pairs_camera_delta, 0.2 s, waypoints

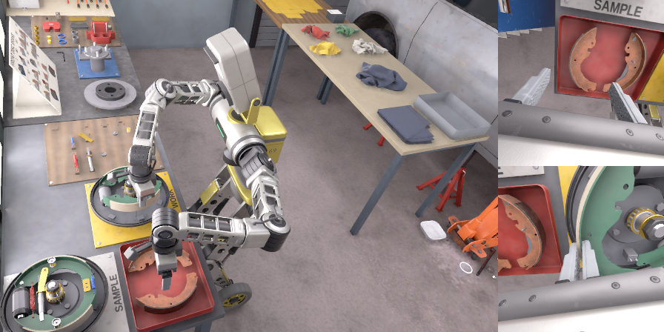R -358 119 1276, -18 71 68, -52 -65 55, 6. L -235 285 1050, -18 71 68, -30 -70 65, 90. Base. Camera 1165, 18 -71 -68

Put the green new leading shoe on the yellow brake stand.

R: position x=-3 y=+8 z=+8 rotation rx=+0.0 ry=-0.2 rz=+0.0 grip=-6 | L: position x=+0 y=+0 z=+0 | base forward=+0 left=+0 turn_left=+0.0
